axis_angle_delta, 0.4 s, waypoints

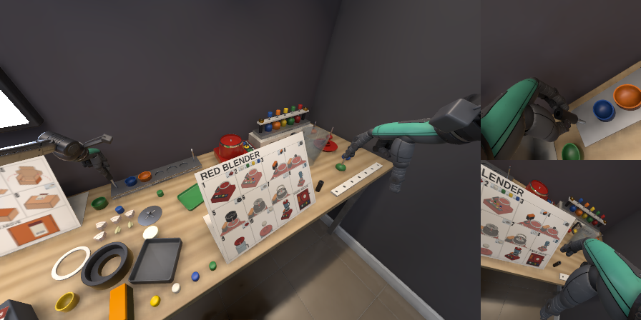R 380 -293 330, 0 0 -100, 97 26 0, 96, tips 15 -12 123, 23 106 124, 6 106 125, -10 40 66, -21 39 60. L 588 551 128, 0 0 -100, -85 -52 0, 13, tips 15 -32 124, 24 -59 126, 6 -61 125, -10 -43 56, -22 -41 51. Base. Head 0 36. Camera 110 0 572, 78 0 -63, 0 -100 0

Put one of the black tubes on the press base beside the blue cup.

right position: 0.0 0.0 0.0; thumb: 0.0 0.0 0.0; index: 0.0 0.0 0.0; middle: 0.0 0.0 0.0; ring: 0.0 0.0 0.0; little: 0.0 0.0 0.0
left position: 0.1 0.0 -5.0; rotation: 0.02 -1.00 -0.09 0.5; gripper: 0.0; thumb: 0.1 -0.7 -0.2; index: -0.1 0.3 -0.1; middle: 0.0 0.4 -0.1; ring: 0.0 0.0 0.0; little: 0.1 0.1 0.0
base: 0.0 0.0 0.0
head: -0.2 -0.2
